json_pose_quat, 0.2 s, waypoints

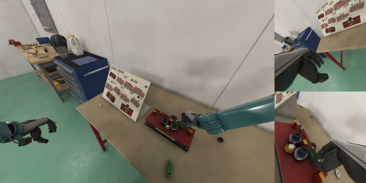R 433 -323 91, 5 4 -100, 96 -29 3, 10, tips 15 34 124, 24 58 125, 6 61 125. L 408 371 165, 0 1 -100, -100 0 0, 33, tips 16 -23 125, 24 -70 126, 7 -70 126. Base. Camera 131 -9 599, 79 -9 -61, -11 -99 0
{"right": {"position": [0.433, -0.323, 0.091], "rotation": [0.001, -0.803, -0.596, -0.030], "gripper": 0.010, "thumb": [0.015, 0.034, 0.124], "index": [0.024, 0.058, 0.125], "middle": [0.006, 0.061, 0.125]}, "left": {"position": [0.408, 0.371, 0.165], "rotation": [0.001, -0.708, 0.706, 0.003], "gripper": 0.033, "thumb": [0.016, -0.023, 0.125], "index": [0.024, -0.070, 0.126], "middle": [0.007, -0.070, 0.126]}, "base": [0.000, 0.000, 0.000]}

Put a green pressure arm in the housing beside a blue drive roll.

{"right": {"rotation": [0.003, -0.784, -0.620, -0.029], "gripper": 0.000, "thumb": [0.017, 0.046, 0.120], "index": [0.022, 0.049, 0.121], "middle": [0.006, 0.057, 0.124]}, "left": {"rotation": [0.002, -0.706, 0.708, 0.003], "gripper": 0.032, "thumb": [0.016, -0.024, 0.125], "middle": [0.007, -0.071, 0.126]}}
